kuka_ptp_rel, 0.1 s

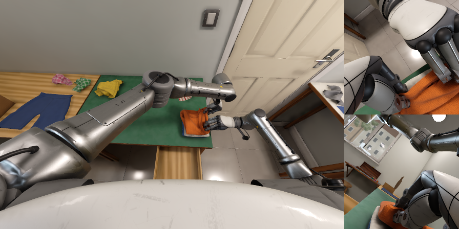R joints 2 42 -10 100 126 -74 -86, 439 -211 882, 2 74 -67, 2 67 74, 0, tips 17 41 135, 26 55 136, 5 58 137, -11 52 131. L joints 82 -10 -88 54 85 -69 -11, 553 -222 885, 2 54 -84, 2 84 54, 0, tips 17 -41 135, 25 -56 136, 5 -55 135, -11 -51 131. Torso joints 812. Base. Head 0 56. Camera 126 -3 1498, 56 0 -83, 0 -100 0

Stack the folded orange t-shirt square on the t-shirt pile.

R: SET_thumb({thumb_x -3.0, thumb_y -16.0, thumb_z 9.0})
R: SET_index({index_x 3.0, index_y 14.0, index_z 6.0})
R: SET_middle({middle_x 0.0, middle_y 9.0, middle_z 3.0})
R: SET_ring({ring_x 0.0, ring_y 7.0, ring_z 1.0})
L: SET_thumb({thumb_x -3.0, thumb_y 16.0, thumb_z 10.0})
L: SET_index({index_x 4.0, index_y -16.0, index_z 8.0})
L: SET_middle({middle_x 1.0, middle_y -10.0, middle_z 4.0})
L: SET_ring({ring_x 0.0, ring_y -8.0, ring_z 1.0})
